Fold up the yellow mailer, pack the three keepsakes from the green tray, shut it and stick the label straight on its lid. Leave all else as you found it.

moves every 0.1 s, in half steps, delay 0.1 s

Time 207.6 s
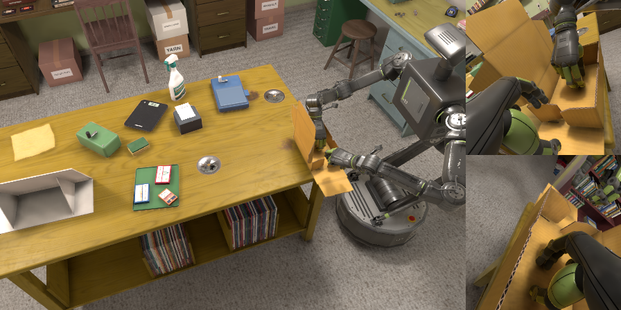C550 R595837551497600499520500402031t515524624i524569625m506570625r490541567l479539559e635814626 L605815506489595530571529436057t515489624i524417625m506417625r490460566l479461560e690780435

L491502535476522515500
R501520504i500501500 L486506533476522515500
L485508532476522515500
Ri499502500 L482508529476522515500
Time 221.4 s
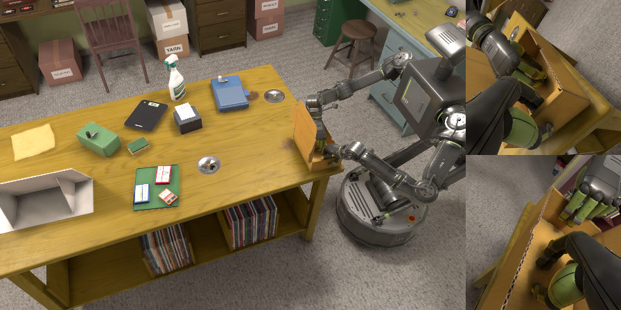C550 R595838551497600498520499402025t514528623i523567625m507569625r490541565l478540559e635814625 L602829516476597496525502403005t515463623i523443625m506444623r490457556l478458551e674794449

Lt502486495
Li500506497m500505498
hold
hold
L502526499
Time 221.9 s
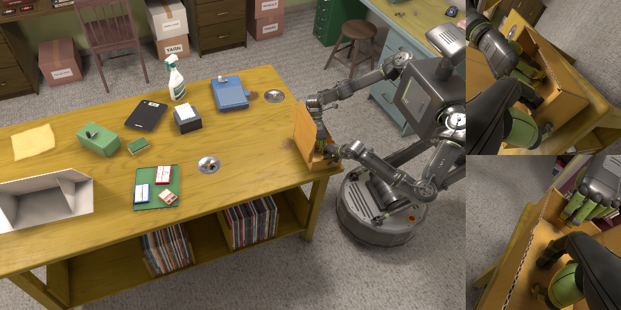C550 R595838551497600498520499402025t514528623i523567625m507569625r490541565l478540559e635814625 L602829516476597494525501403004t515463623i524444624m506444623r490457556l478458551e673794450

hold
Lt501491497i499504499m500504499
Lt500497499i500501500m500501500
Lt500501500i500499500m500499500
Lt500503500i500496500m500496500
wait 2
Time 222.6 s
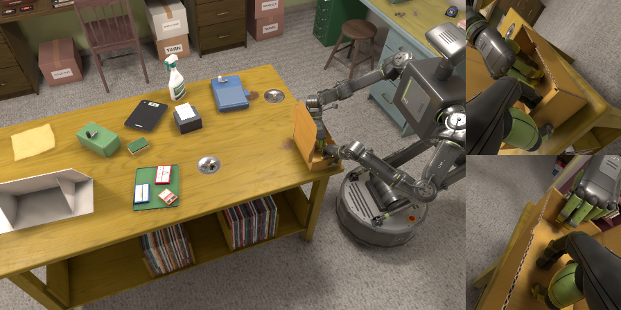C550 R595838551497600498520499402025t514528623i523567625m507569625r490541565l478540559e635814625 L602832516477597494525500403010t515466623i524441624m506441623r490456555l478458551e674795450

hold
L500510497
L500512497r500500501
L502516499
L502518499r500501502
L502518496
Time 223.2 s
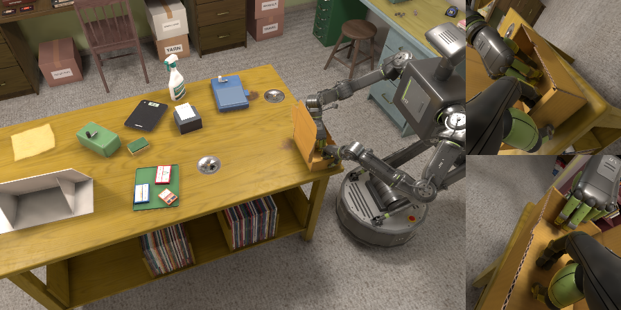C550 R595838551497600498520499402025t514528623i523567625m507569625r490541565l478540559e635814625 L602832517476597494525500403012t515467623i524440624m506440623r490456555l478458551e674795450

hold
Lt500501500
hold
Lr500501503
hold
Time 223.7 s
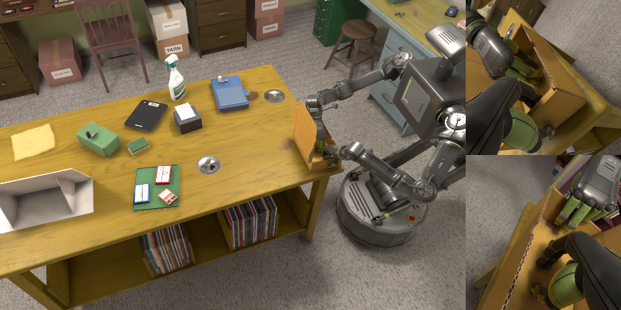C550 R595838551497600498520499402025t514528623i523567625m507569625r490541565l478540559e635814625 L602832517476597494525500403013t515468623i524440624m506440623r490457555l478458551e674795450

L502518496
Rm500501500r500500501 L503522497r500500503
R502510506503500500500t501495501l500500501 L503526497
R501476507501498504500t501494501i500504500m500502500 L503526497499500496500
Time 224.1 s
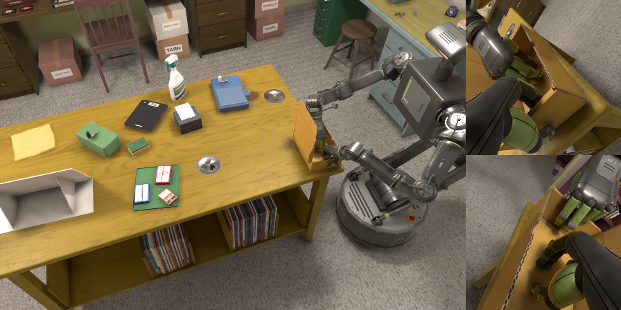C550 R595838551497600498520499402025t514528623i523567625m507570625r490541565l478540559e635814625 L602832517475597494525501403013t515468623i524440624m506440623r490457555l478458551e674795450

R501440510499496508500i501504500 L503526497r500500504
R496412517498496513500i500502500 Lt500499500
R494412527499496511500
R490422538498498510500
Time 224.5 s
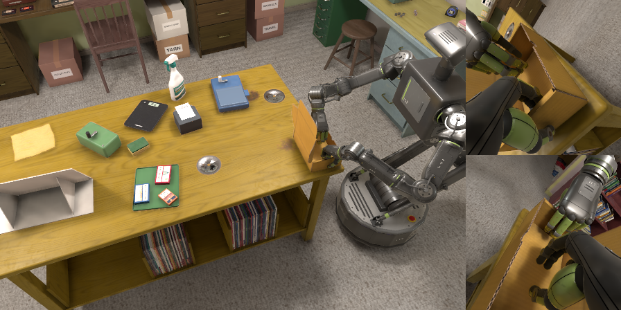C550 R594824554490599498522500402034t515523624i524571625m507571625r490541566l478539559e633810627 L601832517475597494525500403013t515468623i524440624m506440623r490457555l478458551e674796450

R487434552498498510500 Lt501498500r500500504
R483458568498496510500
R479486574498496510500
R484528561498496510500e528518542 Lr500500505
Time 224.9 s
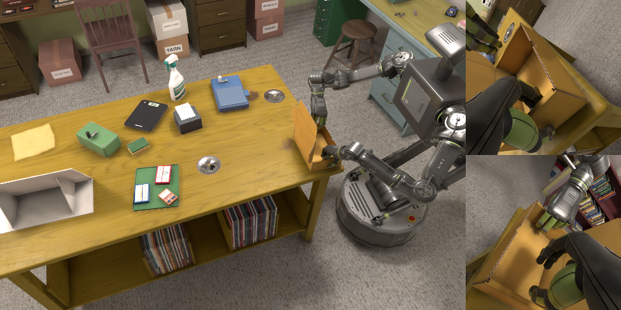C550 R590813568481598495524500403034t515523624i523571625m507571625r490541566l478539559e632805638 L601832517475597494525500403013t515468623i524440624m506440623r490457555l478458551e674796450

R490562540498496510500
R495574518
R498570504 Lt500497499
R499554498
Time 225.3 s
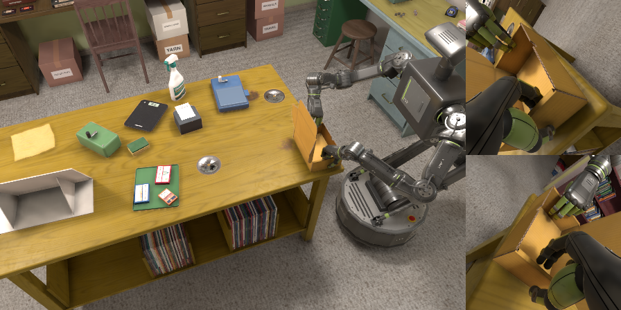C550 R588827573477597494526500404034t515523624i523571625m507571625r490541566l478539559e639811642 L601832517475597494525500403013t515468623i524440624m506440623r490457556l478458551e674796450

R499538498
R500526500
R500520500 Lr500501504
R501524502
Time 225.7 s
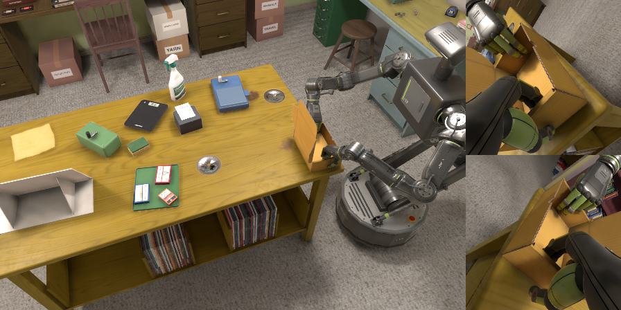C550 R588832573476597493526500404034t515523624i523571625m507571625r490541565l478539559e641813643 L601832517475597493525500403013t515468623i524440624m506440623r490456556l478458551e674796450

R501528502
hold
Rr499500504
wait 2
R501518504505500496500i500499500m500499500r500499505 L502516496t500502500i500496500m500495501r500501506l500501501
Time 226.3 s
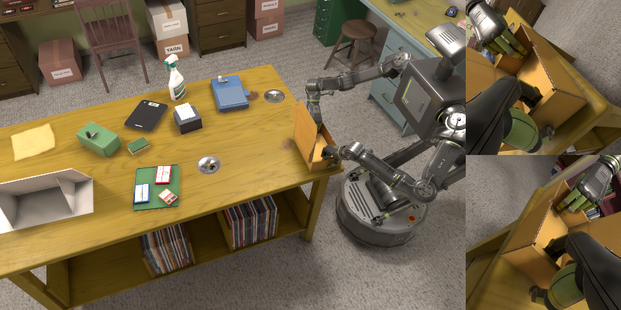C550 R588832573475596492526499404034t515522624i523571625m507571625r490541563l478539560e641814643 L601832517475597494525500403013t515468623i524440624m506440623r490457556l478458551e674796450

R500508503503500497500t500505500i500498500m500498500r500499503 L502504496500500497500t501504501i500494501m500494502r500503511l501503503
R500500503t501511498i500496499m500495499r501500500l501500498 L500496497500500500500t501505501i500494501m500494502r500502510l500501503
R498492501503500500500t501517496i499493499m499493498r500500497 L500488497t500505501i500496501r500503511l501501505
R498484501501500502500t501515496i499492499m499492498l501500497 L502484499500500500500m500498501r500500510l501501504
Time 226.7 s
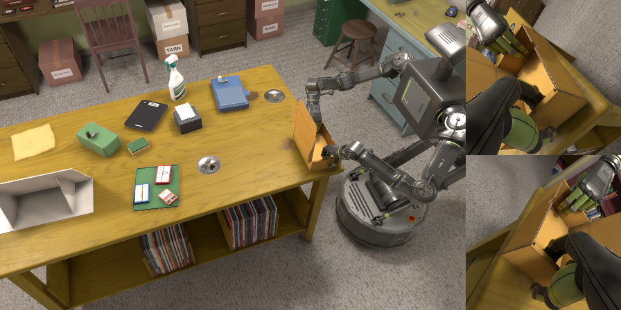C550 R588832573475597493526500404024t516529623i523568625m507568624r490540564l479540559e641814643 L601831516475596493525500403023t516472624i524434625m506434625r490460564l478460554e674795450

R500478500500500503500r500500497 L502478499500500503500r500500508l501501504
R503484500t499488503i501504501m501504502r500501503l500500502 L503482500r500499499
Rt499484504m501506502l500500502 Lr500499496l500500502
Ri501505501 Ll500500501
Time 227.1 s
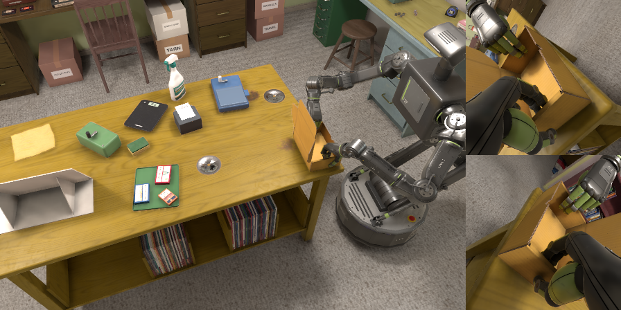C550 R587829573474596493526500404016t516534622i523565625m506565624r490540563l479539558e640813643 L601828516474596493525500403026t515474624i524433625m506433625r490460571l479461559e674794449

R500498500t500495501r500500502l500500501 Lr500500498
Lr500500498
Rt500501500
R502498499t500506500i500495500m500495500 L500498500t500495500i500504500m500505500r500500498
R499498496500502500500 L497498500
